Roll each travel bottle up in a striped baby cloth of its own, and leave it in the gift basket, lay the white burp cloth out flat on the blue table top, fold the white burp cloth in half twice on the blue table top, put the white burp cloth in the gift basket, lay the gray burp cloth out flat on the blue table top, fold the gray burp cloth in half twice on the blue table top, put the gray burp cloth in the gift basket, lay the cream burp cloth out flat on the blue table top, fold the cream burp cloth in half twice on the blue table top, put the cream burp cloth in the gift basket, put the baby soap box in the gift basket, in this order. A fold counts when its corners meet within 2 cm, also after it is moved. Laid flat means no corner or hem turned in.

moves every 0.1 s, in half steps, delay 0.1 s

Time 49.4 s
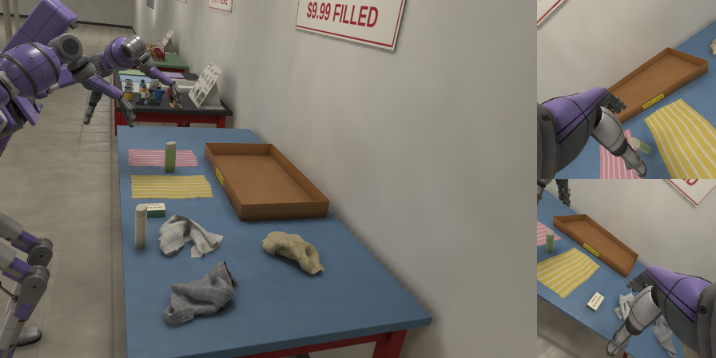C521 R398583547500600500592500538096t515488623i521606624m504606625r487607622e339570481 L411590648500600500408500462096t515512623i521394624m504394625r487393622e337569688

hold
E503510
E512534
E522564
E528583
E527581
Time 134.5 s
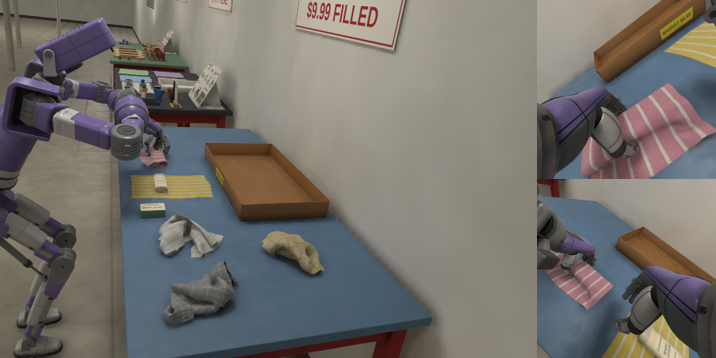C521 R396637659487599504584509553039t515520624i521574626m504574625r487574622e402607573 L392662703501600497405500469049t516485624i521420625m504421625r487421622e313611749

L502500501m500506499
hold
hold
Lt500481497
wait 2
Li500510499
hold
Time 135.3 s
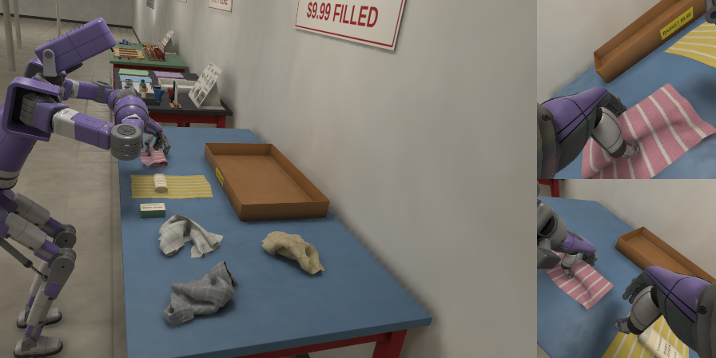C521 R396637659487599504584509553039t515520624i521574626m504574625r487574622e402607573 L393662703501600497405500469049t516485624i521421625m504422625r487422622e313611749

hold
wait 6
R502498494 L500492500
R507494488500502500500 L500484500499500497500
R513488479 L503472499
R516486472499502497500e495484470 L503462497502500496500e506480502
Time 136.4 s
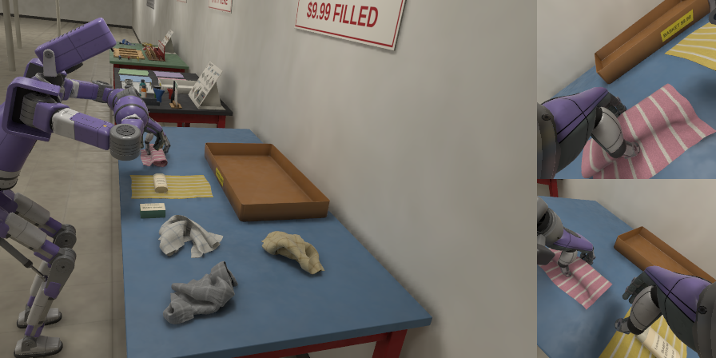C521 R397636656487599504585509553039t515520624i521574626m504574625r487574622e401606570 L393659703502600496405500469049t516485624i521421625m504422625r487422622e313610749

R520484463500504496500 L506452496502500496500
R524482458 L508448497502500496500
R524482456501504498500 L509452495502500494500
R526482457 L511456494502500494500
R527484455500502496500 L513456494502500494500
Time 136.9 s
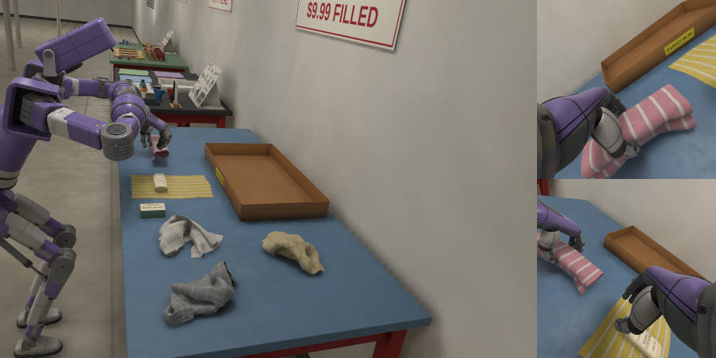C521 R403631646490599505586506550039t515520624i521574626m504574625r487574622e398603559 L395647702506600498405505469049t516486624i521421625m504422625r487422622e315605749

R527484455500502496500 L517458494502498494500
R525486454 L520460493503498493500
R526486452501502498500 L525462493503500493500r500504499
R528488453501502498500 L527464492503500493500e523486492
R528488453501502498500 L532466489502500490500e526484489
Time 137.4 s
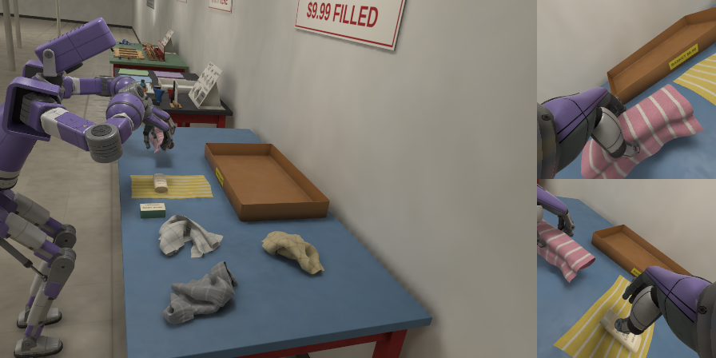C521 R411627632493600505587503549039t515520624i521574626m504574625r487574622e392601546 L402635700513599501406512469049t516486624i521421625m504422625r487423622e320601747

R527488455501502498500 L535468488502498490500r501503499e529486488
R525488454499502497500 L538470487504500491500
R525490454499502497500 L539474488504500491500
R528492453501502498500 L542476487504498491500r500502500
R524494458501502498500 L539480488504498491500
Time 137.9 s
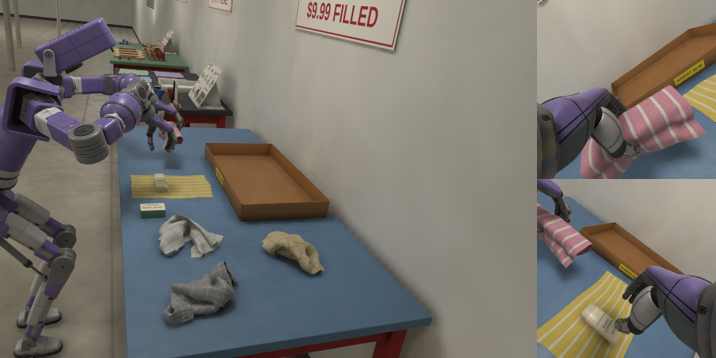C521 R417625621495600506588502547039t515520624i521574626m504574625r487574622e385599536 L411629697520598503407520468049t516486624i521421625m504422625r488422621e328599743

R519494464501500498500 L534484490504500491500
R515494474501500498500 L527488492501500492500
R511498483 L517492494
R506500491 L510496497501500498500
R502500496 L503498499501500498500
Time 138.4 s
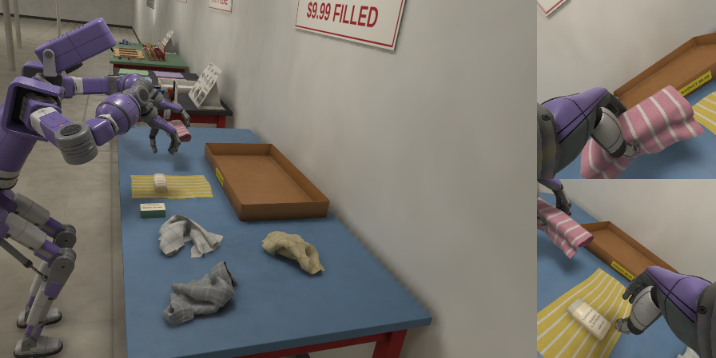C521 R421624615496600506588501547039t515520624i521574626m504574625r487574622e381598531 L418626695525597505409525468049t516486624i521421625m504422625r487422622e333599741

L500500500
hold
hold
hold
hold
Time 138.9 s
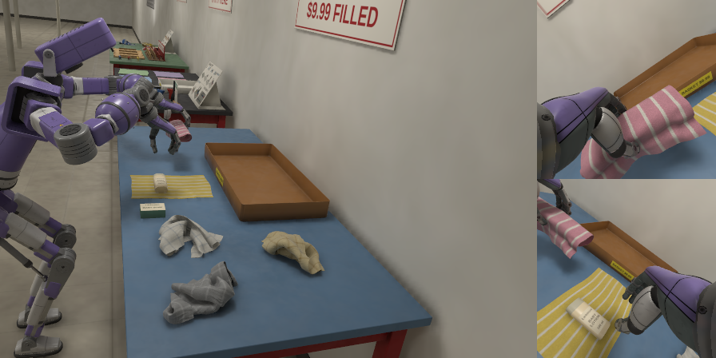C521 R421624615496600506588501547039t515520624i521574626m504574625r487574622e380598531 L418626695526597505409526468049t516486624i521421625m504422625r487422622e333599741

hold
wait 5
B502500500
B504499500
B506499500
B507499500
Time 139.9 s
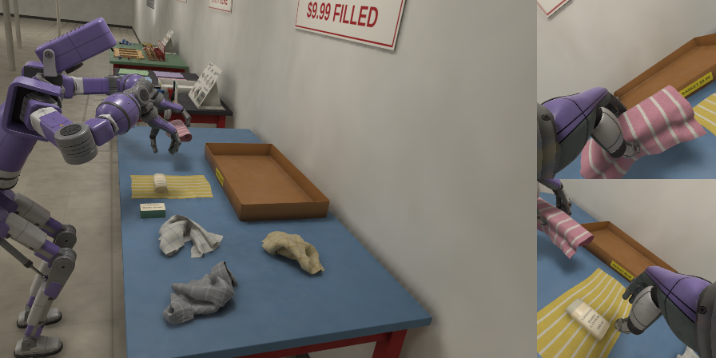C521 R422624615496600506588501547039t515520624i521574626m504574625r487574622e382598531 L419626695526596505409526468049t516486624i521421625m504422625r487422622e334599741

B508499500
B509499500
B510499500
B510499501
B510498501
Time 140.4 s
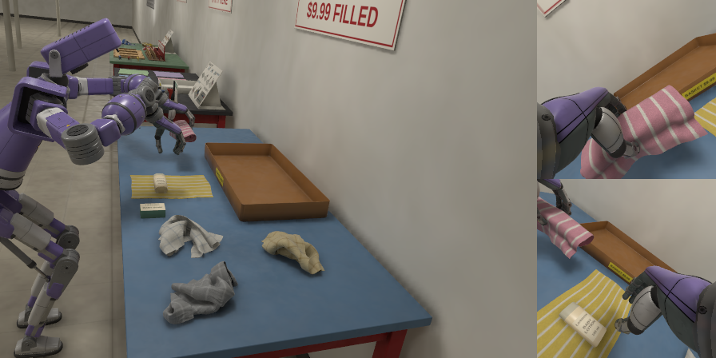C521 R426624617496600506588501547039t515520624i521574626m504574625r487574622e387598533 L423626696526596505409526468049t516486624i521421625m504422625r487422622e339599742

B510498500
B510498500
B510499500
B509499500
B508499500
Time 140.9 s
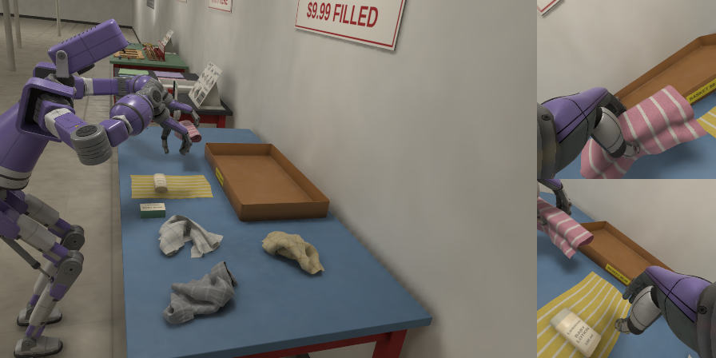C521 R432624618496600506588501547039t515520624i521574626m504574625r487574622e392598534 L428626698526597505409526468049t516486624i521421625m504422625r487422622e344599744

B506499500
B505499500
B503500500
hold
B501500500
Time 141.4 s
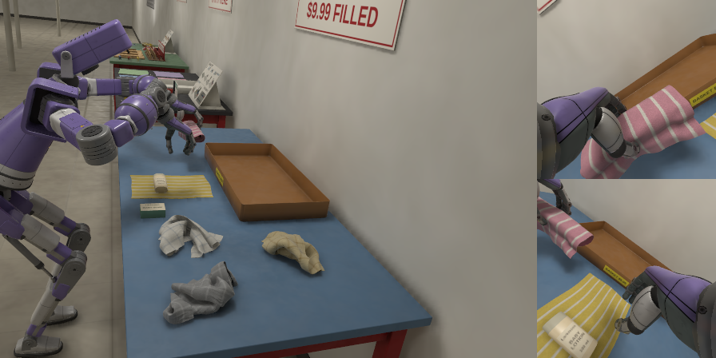C521 R434624619496600506588501547039t515520624i521574626m504574625r487574622e394598535 L431626699526597505409526468049t516486624i521421625m504422625r487422622e346599744

B502499500
B503499500
B505499500
B506499500
B508499501
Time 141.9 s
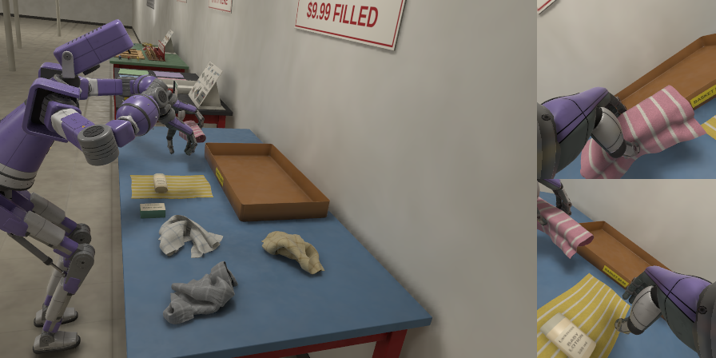C521 R436624619496600506588501547039t515520624i521574626m504574625r487574622e396598535 L433626699526596505409526468049t516486624i521421625m504422625r487422622e348599745

B509499501
B510499500
B510499500
B510499500
B510499500
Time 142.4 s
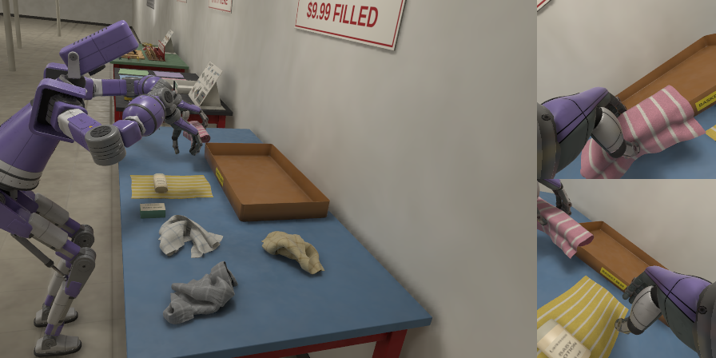C521 R441624620496600506588501547039t515520624i521574626m504574625r487574622e401598536 L437626700526597505409526468049t516486624i521421625m504422625r487422622e352599746

B510498500
B510498500
B509499500
B508499500
B507499501
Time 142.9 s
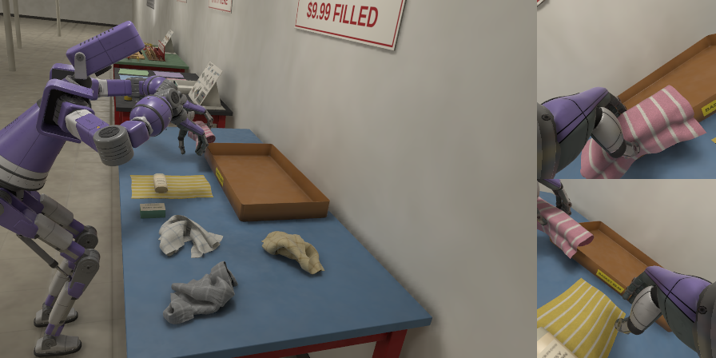C521 R446624622496600506588501547039t515520624i521574626m504574625r487574622e406598538 L442626702526597505409526468049t516486624i521421625m504422625r487422622e357599747

B506499501
B504500500
hold
hold
B501499500
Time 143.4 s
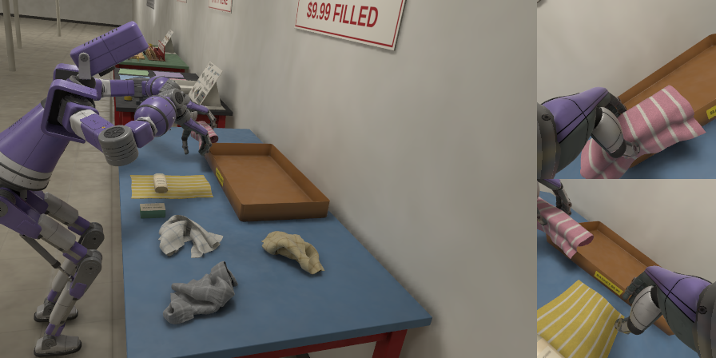C521 R448624623496600506588501547039t515520624i521574626m504574625r487574622e408598538 L444626702526597505409526468049t516486624i521421625m504422625r487422622e359599748

B503499500
B505499500
B506499500
B507499500
B508499500
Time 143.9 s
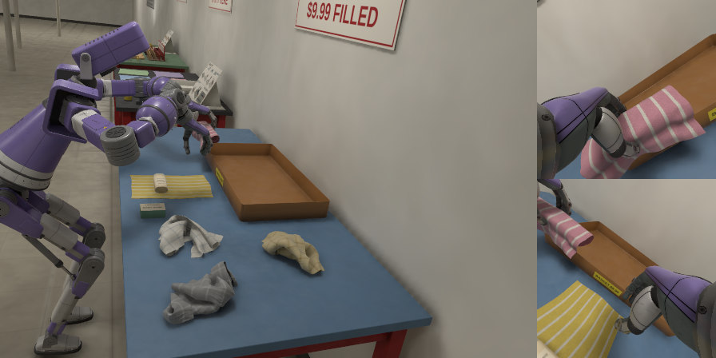C521 R450624623496600506588501547039t515520624i521574626m504574625r487574622e410598539 L447626703526596505409526468049t516486624i521421625m504422625r487422622e361599748

B509499500
B510499501
B510499501
B510498500
B510498500
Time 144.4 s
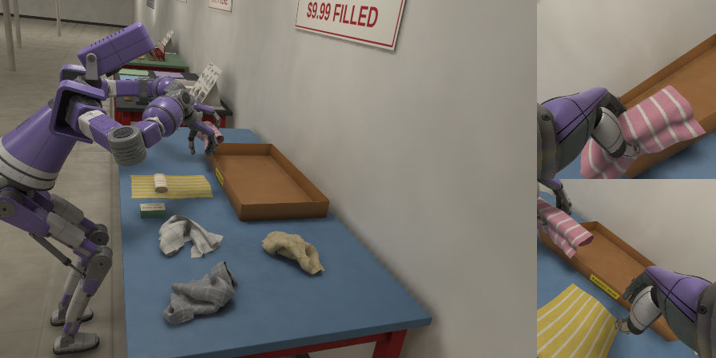C521 R455624624496600506588501548039t515520624i521574626m504574625r487574622e415598540 L452626704526597505409526468049t516486624i521421625m504422625r487422622e366599750

B510499500
B510499500
B509499500
B507499500
B506499500
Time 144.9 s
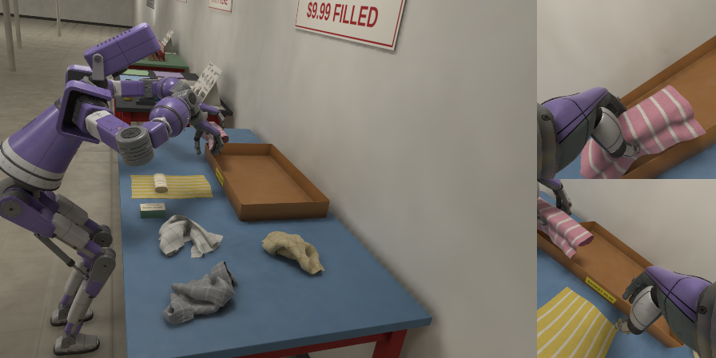C521 R460624626496600506588501548039t515520624i521574626m504574625r487574622e420598541 L456626706526597505409526468049t516486624i521421625m504422625r487422622e371599751

B505499500
hold
hold
B501500500
B502500500
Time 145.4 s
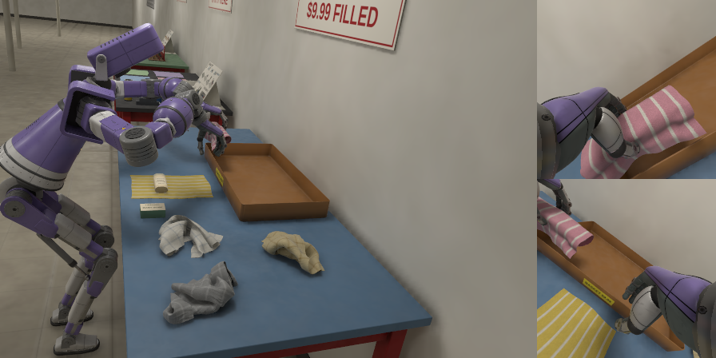C521 R461624626496600506588501548039t515520624i521574626m504574625r487574622e421598542 L457626706526596505409526468049t516486624i521421625m504422625r487422622e372599751

B504499500
B506499500
B507499501
B508499501
B509499500
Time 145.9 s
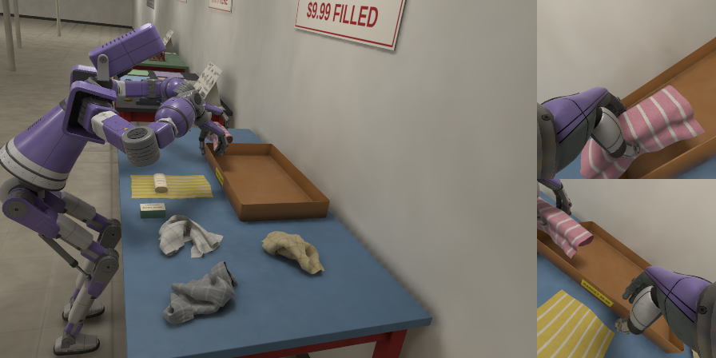C521 R464624627496600506588501548039t515520624i521574626m504574625r487574622e424598543 L460626707526597505409526468049t516486624i521421625m504422625r487422622e375599752

B510499500
B510499500
B510498500
B510498500
B510499500
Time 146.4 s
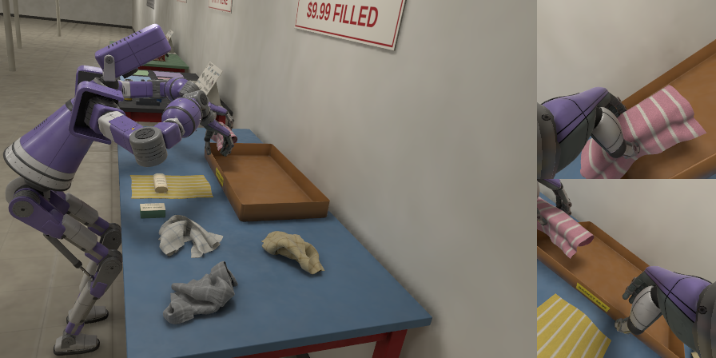C521 R469624628496600506588501548039t515520624i521574626m504574625r487574622e429598544 L465626708526597505409526468049t516486624i521421625m504422625r487422622e380599753

B509499500
B508499500
B507499501
B506499500
B504499500
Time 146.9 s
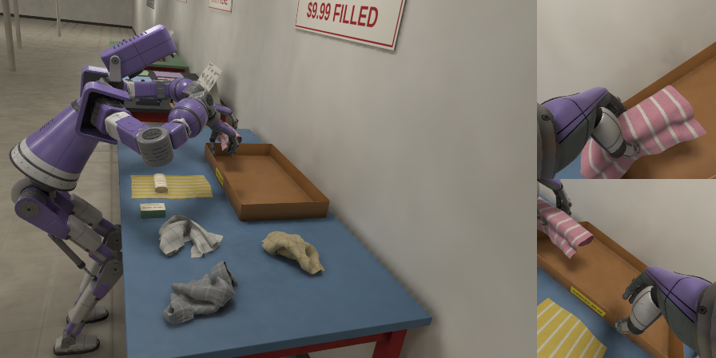C521 R473624629496600506588501548039t515520624i521574626m504574625r487574622e434598545 L469626709526597505409526467049t516486624i521421625m504422625r487422622e384599754

hold
hold
hold
hold
hold
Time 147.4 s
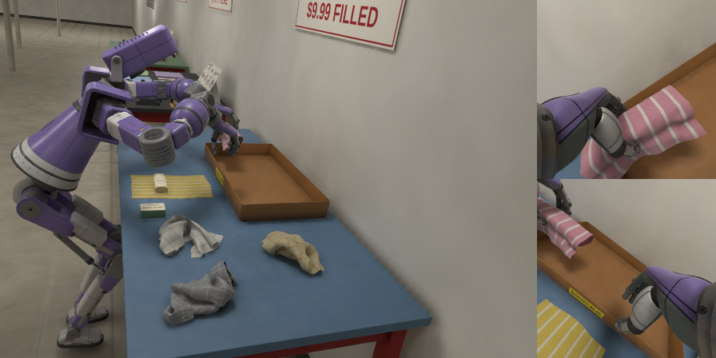C521 R474624629496600506588501548039t515520624i521574626m504574625r487574622e434598545 L470626709526597505409526467049t516486624i521421625m504422625r487422622e385599755

hold
hold
hold
hold
L508500501
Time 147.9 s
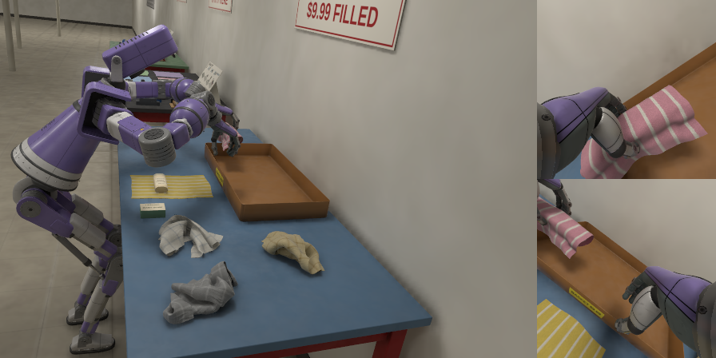C521 R474624629496600506588501548039t515520624i521574626m504574625r487574622e434598545 L470626709526597505409526467049t516486624i521421625m504422625r487422622e385599755

L518500503501500498500
L529500503502500496500
L540500503502500496500
L548502505502500494500
L555504508503500493500
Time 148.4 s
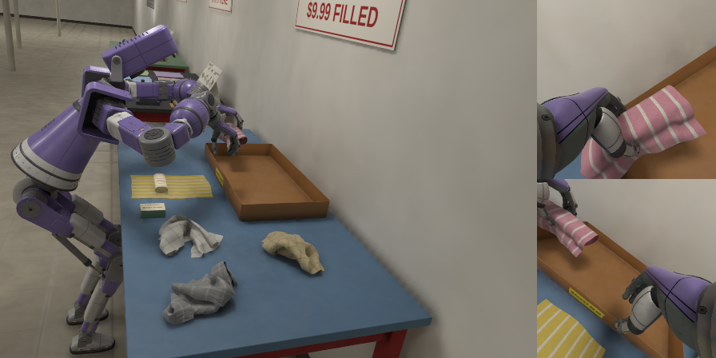C521 R474624629496600506588501548039t515520624i521574626m504574625r487574622e434598545 L478627710528596506410529468049t516486624i521421625m504422625r487422622e388600752

L557506509503500493500
L555508508501500492500e523502481
L557510509501500492500
L555510508504500491500
L554514510504500491500
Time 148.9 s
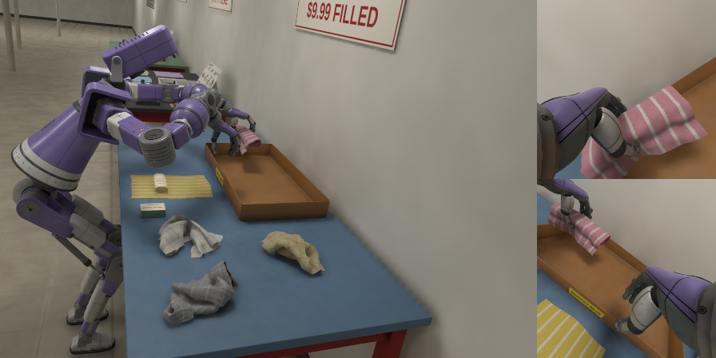C521 R474624629496600506588501548039t515520624i521574626m504574625r487574622e434598545 L494629713534594509412535469049t516486624i521421625m504422625r487422622e395602746

L554518511504500491500
L553522513502500490500
L549524512502500490500
L545532512504498491500e516512478
L539538510504500491500e516516478
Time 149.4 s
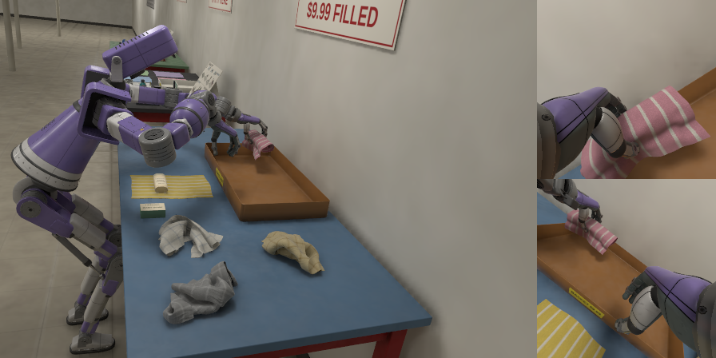C521 R474624630496600506588501548039t515520624i521574626m504574625r487574622e434598545 L508636716541590511415543469049t516486624i521421625m504422625r487422622e400606740

L535544510504500491500
L530550510503500493500
L523544507500500494500
L518538508500500494500
L514528504
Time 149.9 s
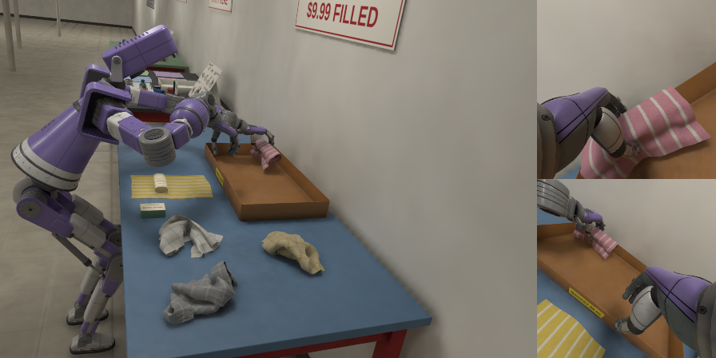C521 R474624629496600506588501548039t515520624i521574626m504574625r487574622e434598545 L515647719547587513418549470049t516486624i521421625m504422625r487422622e403613735

L509520504502500496500
L504510502
hold
hold
hold
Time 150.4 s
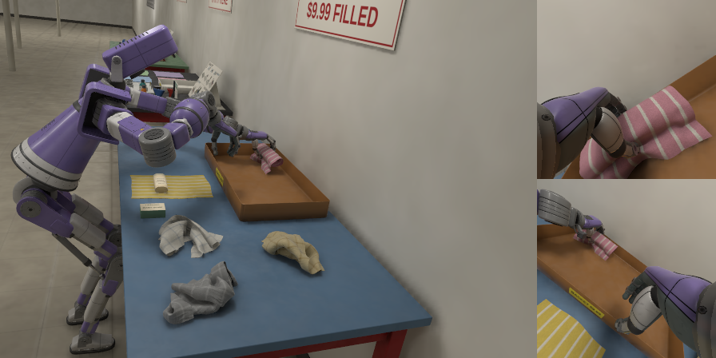C521 R474624629496600506588501548039t515520624i521574626m504574625r487574622e434598545 L517650719548586514419550471049t516486624i521421625m504422625r487422622e403615733

L502498501
L506494502
L507490503501500498500
L509488504
L509488504
L507488503501500498500
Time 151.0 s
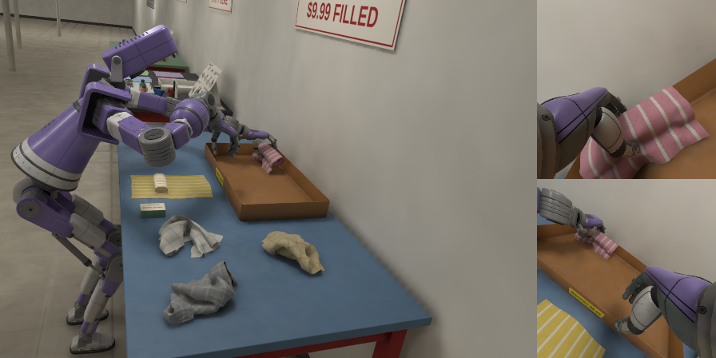C521 R474624629496600506588501548039t515520624i521574626m504574625r487574622e434598545 L518648720549586514419551471049t516486624i521421625m504422625r487422622e404614732

L500498500
L491508496499500502500
L485514494
L483514493498500504500
L483512495498500506500e494498510
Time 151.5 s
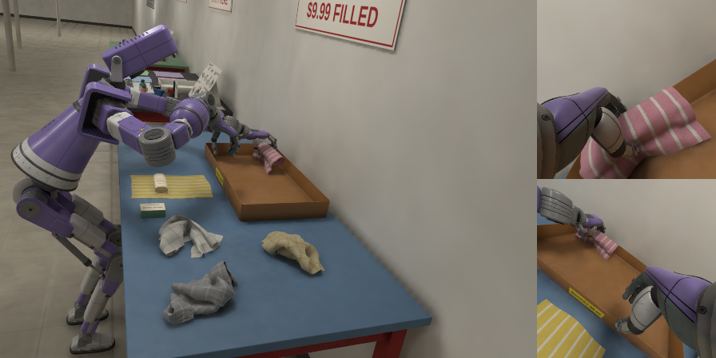C521 R474624629496600506588501548039t515520624i521574626m504574625r487574622e434598545 L516650719548587514418550471049t516486624i521421625m504422625r487422622e403615733

L482510492497500507500e496494509
L481506494497500507500e496494509
L482506492496500509500
L483508495497500512500
L485510494496500514500
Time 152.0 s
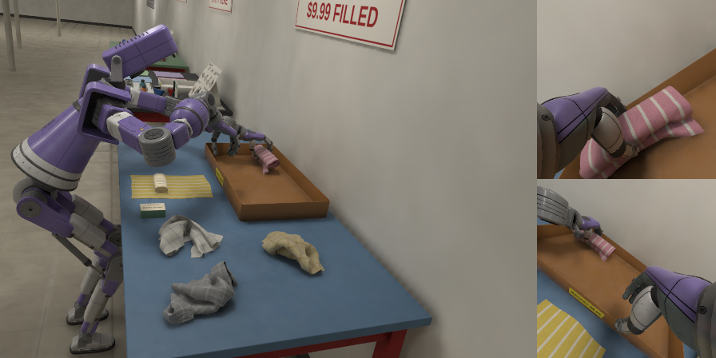C521 R474624630496600506588501548039t515520624i521574626m504574625r487574622e434598545 L512652717542590511415544469049t516486624i521421625m504422625r487422622e402614735

L486510496494500515500
L487510495494500515500
L489508495496500516500
L491508496495500517500
L492510499493500517500
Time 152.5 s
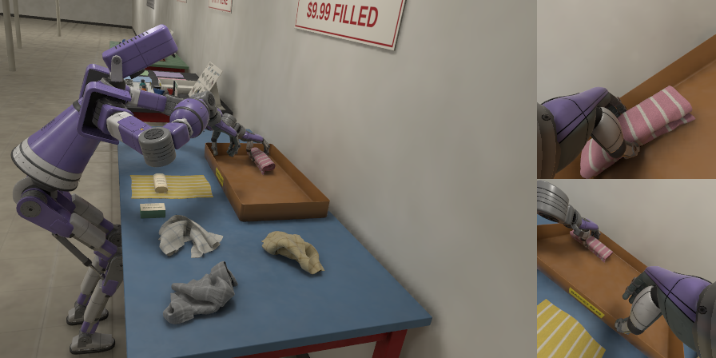C521 R474624629496600506588501548039t515520624i521574626m504574625r487574622e434598545 L508655716528596507410529468049t516486624i521421625m504422625r487422622e403612735

L494510498493500517500
L496508498494500515500
L497504497495500513500
L498504499496500509500
L499502502500500506500
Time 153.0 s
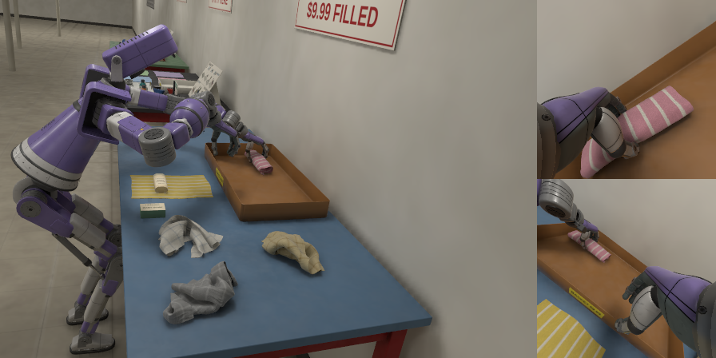C521 R474624629496600506588501548039t515520624i521574626m504574625r487574622e434598545 L506657715516599502407516467049t516486624i521421625m504422625r487422622e405611733

hold
L498500499499500502500
hold
hold
hold
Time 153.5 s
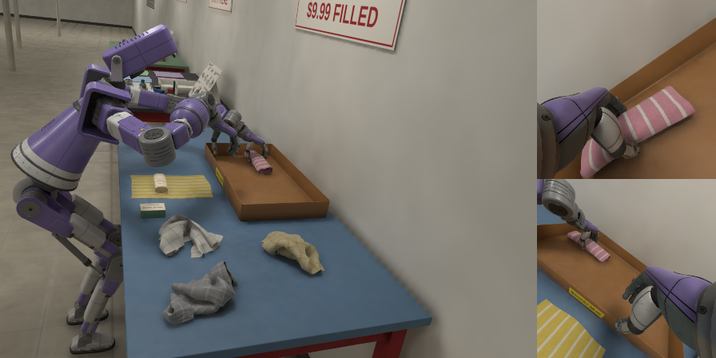C521 R474624629496600506588501548039t515520624i521574626m504574625r487574622e434598545 L506658715514599501407514467049t516486624i521421625m504422625r487422622e405610732

L500500500
L500502500499500502500
L500504500498500504500
L501504498497500507500
L501506498497500507500
L500506500496500509500
L499508502496500509500
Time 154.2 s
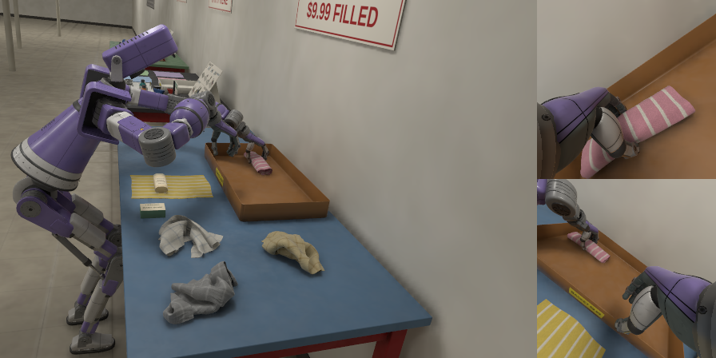C521 R474624629496600506588501548039t515520624i521574626m504574625r487574622e434598545 L506659715509600499406508466049t516486624i521421625m504422625r487422622e407610730

L500506500499500508500
L498506499500500506500
hold
L500498500500500500500
L502498501501500498500
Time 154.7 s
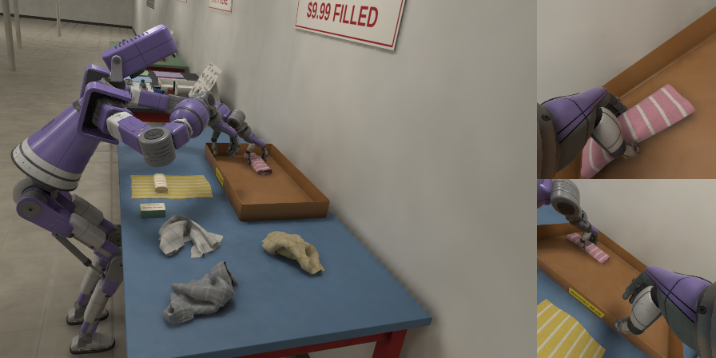C521 R474624629496600506588501548039t515520624i521574626m504574625r487574622e434598545 L506660715504600498406503466049t516485624i521421625m504422625r487422622e408610728

hold
L500500500
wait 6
L500500500
Lt500483498i499508499m500505499
Lt500491499i500504500m500502500r500500499
Lt499503500i500497500m500495500r500494500
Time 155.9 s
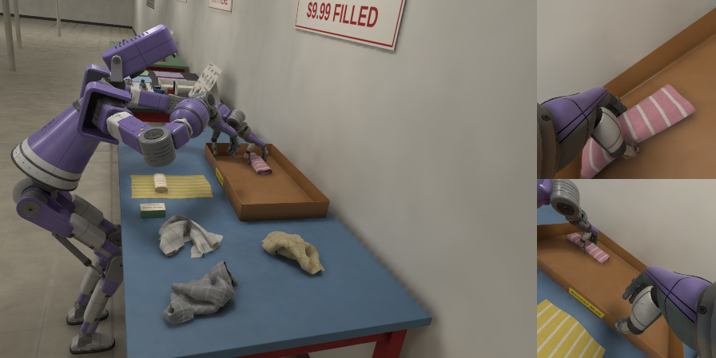C521 R474624629496600506588501548039t515520624i521574626m504574625r487574622e434598545 L506660715505600498406504466049t516486624i521421625m504422625r487422622e408610728

Lt499505500i500495500m500494500r500494500
Li500495500r500495500
Li500497500r500498500
Li500499500
hold
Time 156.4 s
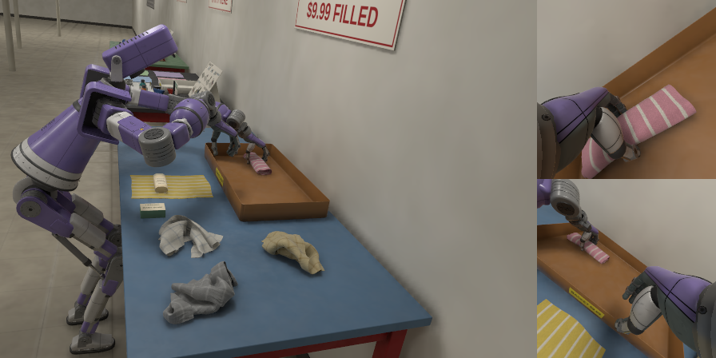C521 R474624629496600506588501548039t515520624i521574626m504574625r487574622e434598545 L506660715505600498406504466060t515491624i521415625m504416625r487415622e408610728

Lt500504500i500496500m500496500r500496500
L500498500
hold
Li500500501
L500482500t500503500i500498500m500498500r500498500
L498456499
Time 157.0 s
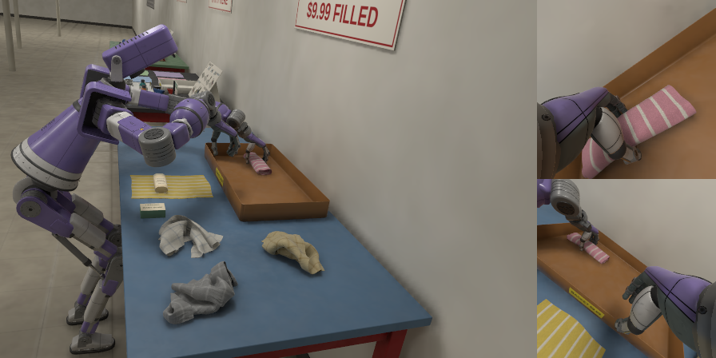C521 R474624629496600506588501548039t515520624i521574626m504574625r487574622e434598545 L506659715504600498406503466068t515495624i521411626m503411625r487411622e408609728

L496434498
L492432499t500499500i500501500m501501500r500501500
L486434498500502500500t500495500i500503500
L475438498499504497500t500499500i500502500m500501500
L465442501499506497500t500498500i500502500m500501500r500502500e474474541
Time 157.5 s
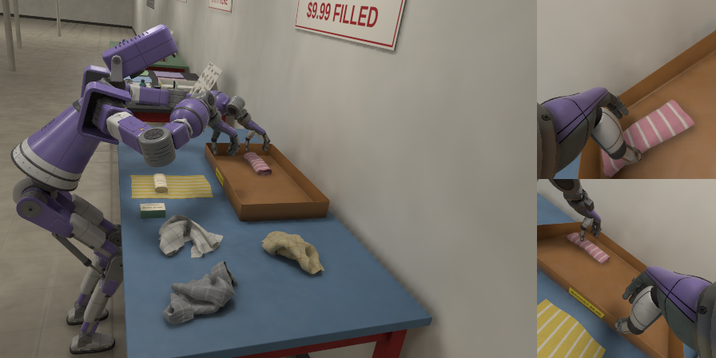C521 R474624629496600506588501548039t515520624i521574626m504574625r487574622e434598545 L503642714506600498406505467067t515494624i521412625m504411625r487411622e406603733

L457446499500506496500t501493500i500505500m500503500r500504500
L450452496500508496500t500497500i500503500r500503500
L446458495499508497500t500497500i500503500r500504500
L441466491499508497500t500501500i500501500r500501500
L440478484498508499500t500499500r500504500
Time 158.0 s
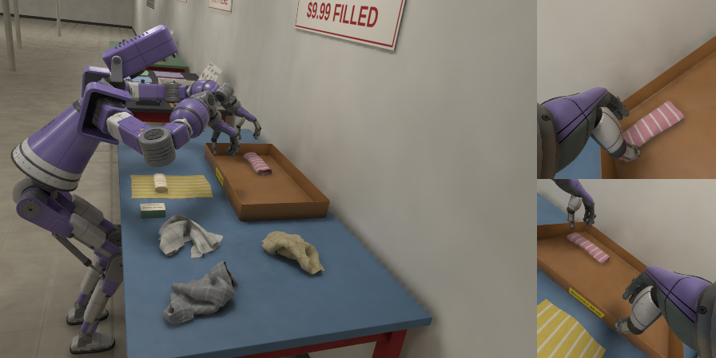C521 R474624629496600506588501548039t515520624i521574626m504574625r487574622e434598545 L489630713510599497404509474059t515490624i521416625m504414625r487416622e396599745

L438486477499508502500t500494500i500503500m500502500
L437490474499508502500t500497500i500504500m500503500e470492526
L437494474498506504500t500497500i500504500m500505500r500502500
L437494474498506504500t500498500i500503500m500505500r500503500
L437496474498506506500i500502500m500505500
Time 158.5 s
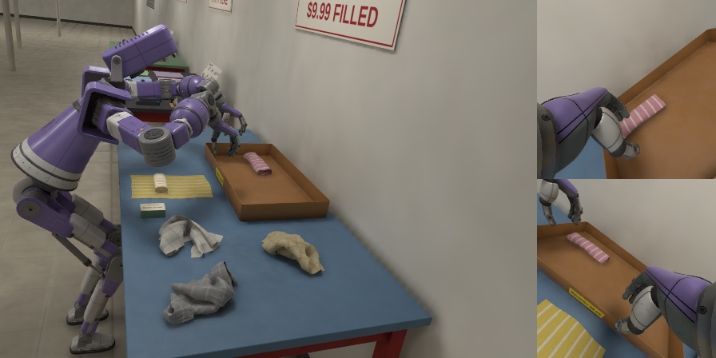C521 R474624629496600506588501548039t515520624i521574626m504574625r487574622e434598545 L473627707509600496402508480050t515485624i521421625m504419625r487420622e388598752

L437496474498504506500t500496500i500503500m500501500r500503500
L437496474498504506500t500501500i500501500m500501500r500501500
L437496474497506507500t500499500i500501500m500501500r500502500e479492515
L443498476497504507500t500494499i500504500m500503500r500502500
L450500479498504506500t500497500i500502500m500503500
